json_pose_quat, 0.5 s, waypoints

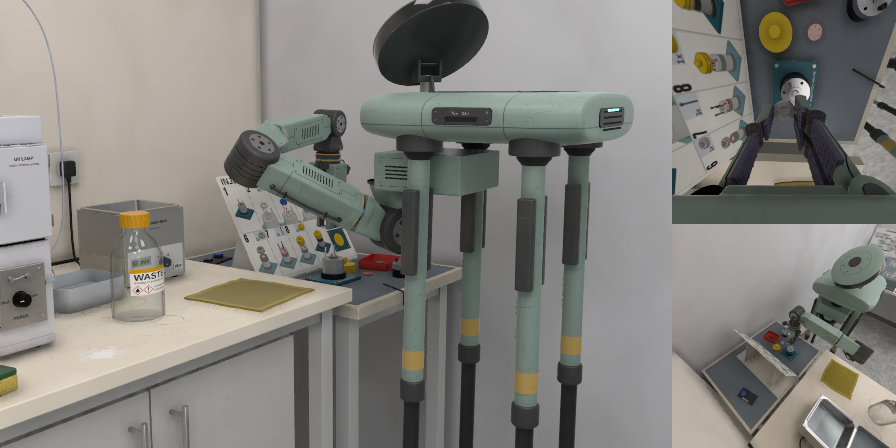R 489 -108 156, 4 -1 -100, -100 4 -4, 26. Base. Camera -638 1530 477, 55 -82 -16, -83 -56 0
{"arm": {"position": [0.489, -0.108, 0.156], "rotation": [0.010, -0.693, 0.720, -0.016], "gripper": 0.026}, "base": [0.000, 0.000, 0.000]}

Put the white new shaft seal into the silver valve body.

{"arm": {"position": [0.472, -0.109, 0.097], "rotation": [0.002, -0.693, 0.721, -0.002], "gripper": 0.021}}
